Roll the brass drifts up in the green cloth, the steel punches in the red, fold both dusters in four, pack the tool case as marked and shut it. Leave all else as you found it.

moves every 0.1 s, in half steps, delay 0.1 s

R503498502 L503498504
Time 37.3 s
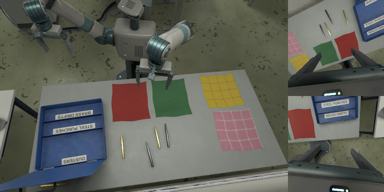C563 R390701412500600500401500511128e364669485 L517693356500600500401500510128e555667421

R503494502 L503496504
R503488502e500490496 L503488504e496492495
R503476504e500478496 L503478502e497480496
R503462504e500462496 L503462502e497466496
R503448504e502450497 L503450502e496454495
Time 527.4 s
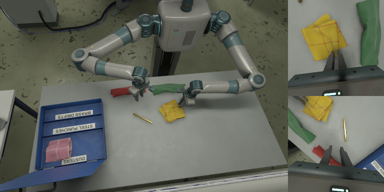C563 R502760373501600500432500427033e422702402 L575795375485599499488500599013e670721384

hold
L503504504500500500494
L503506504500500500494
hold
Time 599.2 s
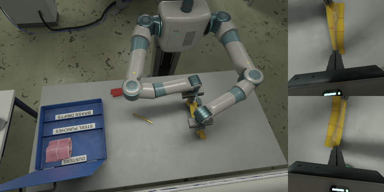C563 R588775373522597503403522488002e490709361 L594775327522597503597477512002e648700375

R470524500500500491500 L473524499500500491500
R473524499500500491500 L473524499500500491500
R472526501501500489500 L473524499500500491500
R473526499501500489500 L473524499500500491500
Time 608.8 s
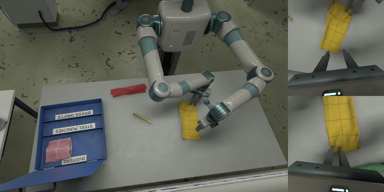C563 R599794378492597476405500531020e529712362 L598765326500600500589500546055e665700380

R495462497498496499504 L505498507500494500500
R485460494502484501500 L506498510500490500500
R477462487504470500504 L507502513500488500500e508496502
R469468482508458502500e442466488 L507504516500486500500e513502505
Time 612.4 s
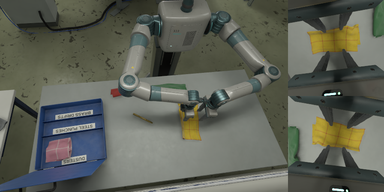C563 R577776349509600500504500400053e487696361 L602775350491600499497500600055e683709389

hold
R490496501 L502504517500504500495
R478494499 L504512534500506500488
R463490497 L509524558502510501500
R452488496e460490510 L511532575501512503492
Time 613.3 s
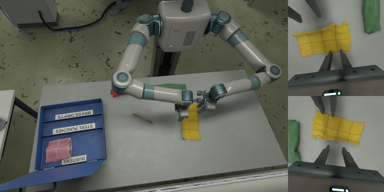C563 R566773348509600500504500400053e477694363 L604783366490599501506500600032e691713395

R452494496 L506548551500512500500
R461496496 L501548535500510500500
R471498498 L499542518
R479498500 L499536511
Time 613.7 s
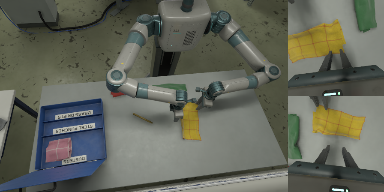C563 R559773347509600500504500400053e471694365 L605790372490599501512500599032e693718398

L500526504
R492498502 L501518503
hold
L499504502
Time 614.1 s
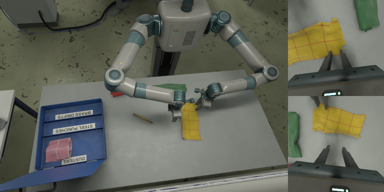C563 R558773347509600500504500400053e470694366 L605794373490599501512500599032e692720398

R499498502
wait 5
R502498501
hold
hold
R501498503
hold
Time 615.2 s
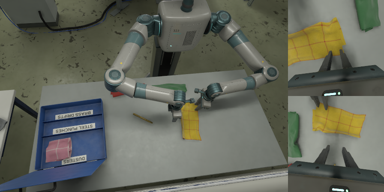C563 R558773347509600500504500400053e470694366 L605794373490599501512500599032e692720398

hold
L501500503
L501504503
L499508502
L499510502
L499510502
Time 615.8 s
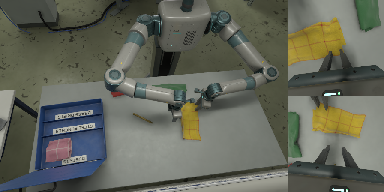C563 R558773347509600500504500400053e470694366 L605795373490599501512500599032e692721398

hold
L499508502500500500495
L499506502
hold
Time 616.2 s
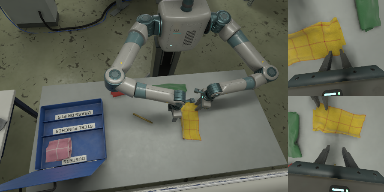C563 R558773347509600500504500400053e470694366 L605795373490599501512500599027e692721398

L501504503
L501504503502500501495
hold
hold
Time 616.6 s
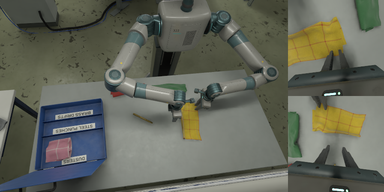C563 R558773347509600500504500400053e470694366 L605795373490599501512500599022e692721398

hold
L500504504500500500495
hold
L500506504
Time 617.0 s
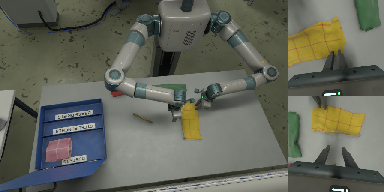C563 R558773347509600500504500400053e470694366 L605795373490599501512500599018e692721398

hold
L500504504500500500495
hold
hold
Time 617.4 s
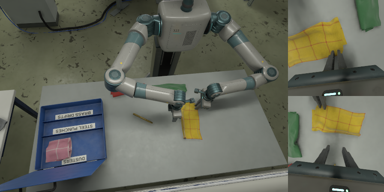C563 R558773347509600500504500400053e470694366 L605795373490599501512500599013e692721398

L501506503
L501506503500500500494
L501506503500500500494
hold
L501504503
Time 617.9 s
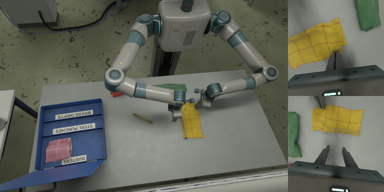C563 R558773347509600500504500400053e470694366 L605795373490599501512500599005e692721398

hold
hold
L500506504
hold
hold
L501504503
hold
hold
L501506503
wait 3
L501504503
hold
hold
L500506504
hold
hold
L501504503
hold
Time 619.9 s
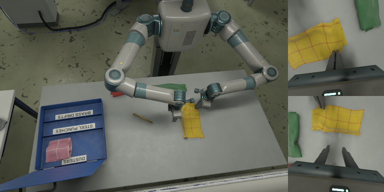C563 R558773347509600500504500400053e470694366 L605795373490599501513500599005e692721398

hold
L501506503
hold
hold
hold
L501504503
hold
hold
L500506504
hold
hold
L501504503
hold
hold
L501506503
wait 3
L501504503
hold
hold
L500506504
hold
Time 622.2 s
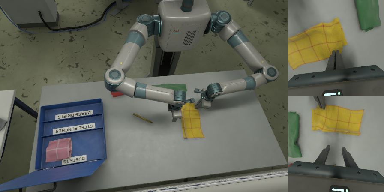C563 R558773347509600500504500400053e470694366 L605795373490599501512501599005e692721398

hold
L501504503
hold
hold
L501506503
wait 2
R511498488 L501504503
R523500471499500502496 L501504503497498501500
R541500452501498503500 L501502503
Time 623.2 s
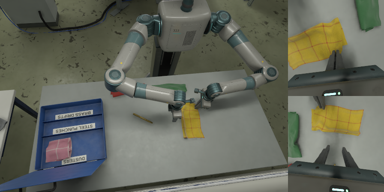C563 R559773345509600500504500400052e472694365 L605795373490599501512501599005e692721398

R552498435500496504494 L501500503495496502500
R563498425 L499498502493496501500
R568498423498496503497 L499496502492494502495
R575504432499496506500 L499496502490494501500
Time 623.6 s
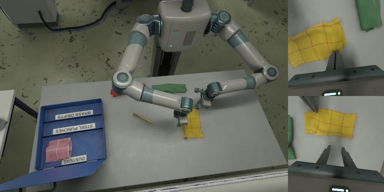C563 R567773335507600501505501400043e483695362 L605795372489599497511504599002e693721399

R583510446498494508496 L501494503490494501500
R590518461497494510500e628506484 L499494502488492500500
R595522473497494510496 L499496502488492500500
R598524481496494511500 L499496502488492500500
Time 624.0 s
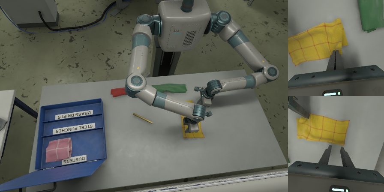C563 R580775327502600501508501400035e501696359 L605794373489599491507509599002e694722400

R597526486496494511500 L499496502488492500500
R594528488497496510500 L499496502488492500500
R587530491497496510500 L499498502488494500500
R573530497498498508500 L498498503491494500500
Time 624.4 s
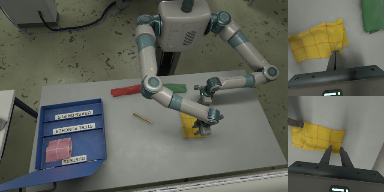C563 R595780324496600500511501401035e521699359 L605794372489598485503515599002e695723401

R563532503498498508497 L498498503493494501500
R552532506498498508500
R546530507 L497498501496496500500
R539526508497500505500 L497498501496496500500
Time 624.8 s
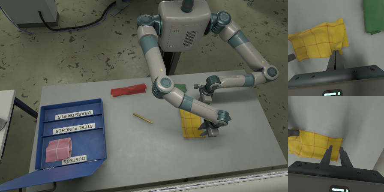C563 R604785324492600500512501401032e534702362 L605794373489598482500518598002e695723401

R530522508498500503500
hold
hold
hold
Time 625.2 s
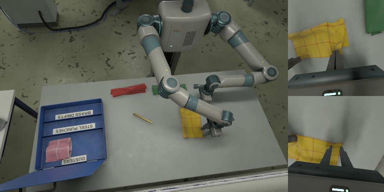C563 R608788325490599499512500401032e540705364 L605794373490597480499520598002e695724401

R499500502
hold
hold
R498506503499500502500
R497514505498500503500e515506506
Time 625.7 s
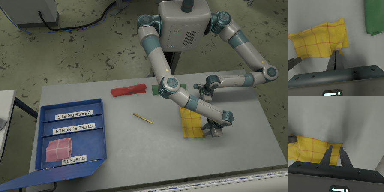C563 R609788325490599499512500401032e540705364 L605794373489597480499520598002e695724401

R497522505500500504500e520512509
R497526505500500504500e525512509
R497528505500500504500e522518510
R496526507500500504500
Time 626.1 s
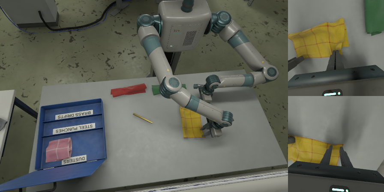C563 R608792326487599499512500401032e543706365 L605794373490597480499520598002e695724401

R497518505
R497510505499500502500
R496502503
hold
